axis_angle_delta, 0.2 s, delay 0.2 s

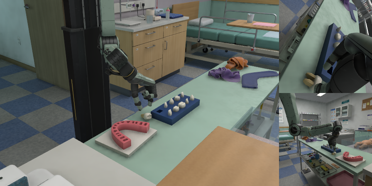R 460 -109 68, 24 -2 -97, 6 100 -1, 22, tips 20 27 149, 20 85 150, 8 52 89, -13 49 79. Camera 1185 -882 605, -64 65 -41, 71 70 0

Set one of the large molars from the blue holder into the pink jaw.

position: 0.1 0.0 -0.7; rotation: 0.89 -0.46 0.08 0.1; gripper: 2.2; thumb: 0.0 0.0 0.0; index: 0.0 0.0 0.0; middle: 0.0 0.0 0.0; ring: 0.0 0.0 0.0
